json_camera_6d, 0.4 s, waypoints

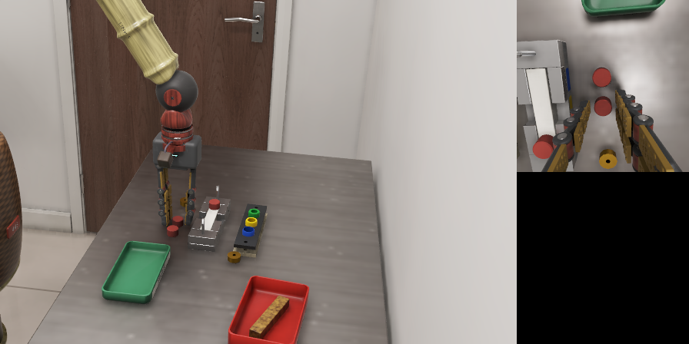R -172 90 1416, -5 90 44, -99 -11 11, 34. Camera 747, 5 -89 -45
{"arm": {"position": [-0.172, 0.090, 1.416], "rotation": [-0.149, 0.431, -0.890, -0.988, -0.108, 0.113], "gripper": 0.034}}

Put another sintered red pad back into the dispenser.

{"arm": {"position": [-0.173, 0.090, 1.415], "rotation": [-0.149, 0.432, -0.889, -0.988, -0.106, 0.113], "gripper": 0.020}}
